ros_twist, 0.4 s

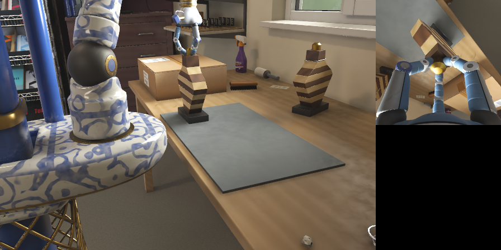R 419 332 265, 0 -1 -100, -21 98 0, 24, tips 0 -20 146, 18 9 146, -17 12 146. Base. Camera 28 -791 431, 29 89 -36, 94 -33 -4

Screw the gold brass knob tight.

twist: {linear: {x: 0.001, y: -0.001, z: -0.001}, angular: {x: -0.01, y: -0.03, z: -2.05}}
gripper: {position: 0.010}
thumb: {thumb_x: 0.000, thumb_y: 0.000, thumb_z: 0.000}
index: {index_x: 0.000, index_y: 0.000, index_z: 0.000}
middle: {middle_x: -0.001, middle_y: -0.003, middle_z: 0.000}
cmd_vel: {linear: {x: 0.000, y: 0.000}, angular: {z: 0.000}}
